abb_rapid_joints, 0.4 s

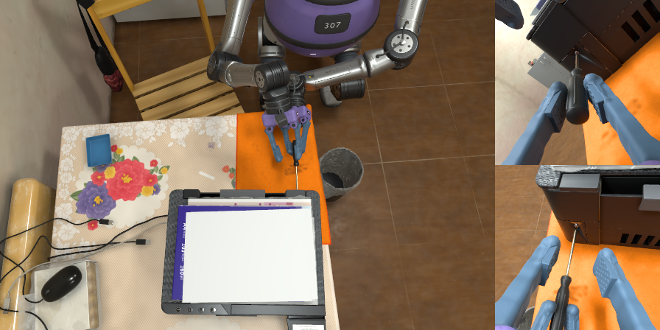R joints 54 20 -22 99 -152 89 43, 660 -208 174, 78 16 -60, -7 -94 -34, 36. L joints 77 -16 -102 66 -11 -80 -110, 612 -174 86, 100 -8 0, -7 -84 -54, 16. Torso joints 57. Camera 1012 -321 1142, -32 0 -95, 7 100 -2
T_ROB_R: MoveAbsJ [54.3,20.2,-22.4,99.4,-152.2,89.1,42.6], vmax, fine, tool0;
T_ROB_R: g_MoveTo 35.8;
T_ROB_L: MoveAbsJ [76.6,-15.7,-101.9,66.2,-11.2,-79.6,-110.1], vmax, fine, tool0;
T_ROB_L: g_MoveTo 15.6;
Set_torso [57.5];

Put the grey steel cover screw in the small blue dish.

T_ROB_L: MoveAbsJ [80.9,-17.1,-107.5,65.2,-5.0,-79.5,-131.6], vmax, fine, tool0;
T_ROB_L: g_MoveTo 0.0;
